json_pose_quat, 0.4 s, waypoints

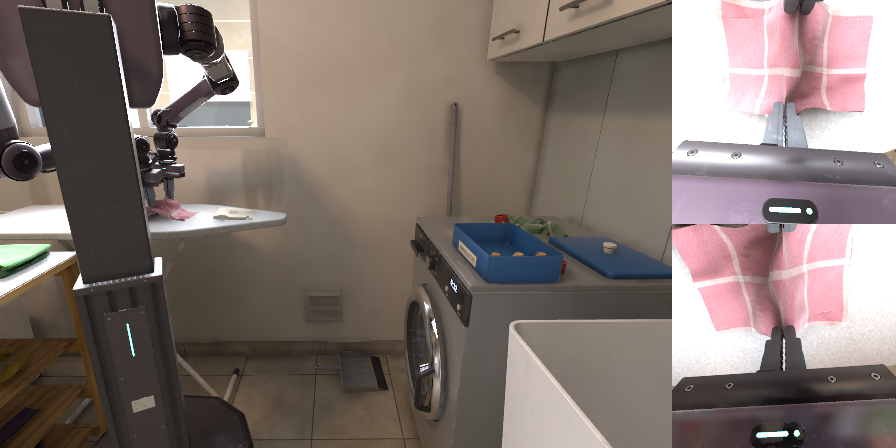R 522 -117 100, 1 7 -100, 51 86 7, 3. L 434 -56 99, 20 -9 -98, -53 -85 -3, 2. Base. Camera -967 -122 407, 86 -41 -30, -43 -90 0
{"right": {"position": [0.522, -0.117, 0.100], "rotation": [0.003, -0.262, -0.964, -0.037], "gripper": 0.003}, "left": {"position": [0.434, -0.056, 0.099], "rotation": [0.014, 0.955, -0.277, 0.106], "gripper": 0.002}, "base": [0.000, 0.000, 0.000]}

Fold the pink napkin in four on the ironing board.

{"right": {"position": [0.522, -0.127, 0.148], "rotation": [-0.121, -0.296, -0.945, -0.070], "gripper": 0.005}, "left": {"position": [0.447, -0.064, 0.146], "rotation": [-0.003, 0.932, -0.332, 0.145], "gripper": 0.006}}
